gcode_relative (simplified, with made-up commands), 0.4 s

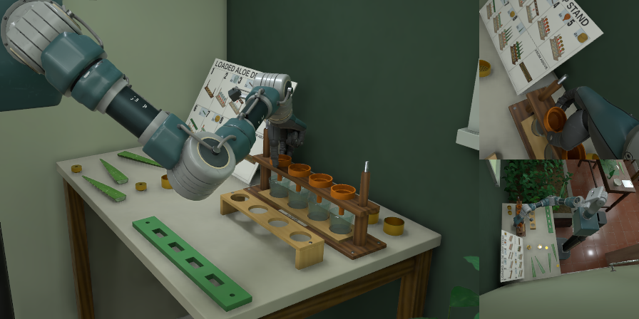R 602 -71 115, 0 -1 -100, 81 59 -1, 46, tips 15 14 124, 23 75 125, 6 75 125, -10 43 56, -22 42 51. Base. Camera -91 -1174 595, 43 83 -35, 89 -46 1

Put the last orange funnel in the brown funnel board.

G91 G1 X0.2 Y-0.5 Z1.8 A0.0 B0.0 C0.0 S49.3
M100 (thumb) -1.2 -13.9 0.9
M100 (index) 0.9 8.1 0.8
M100 (middle) -0.3 7.2 1.4
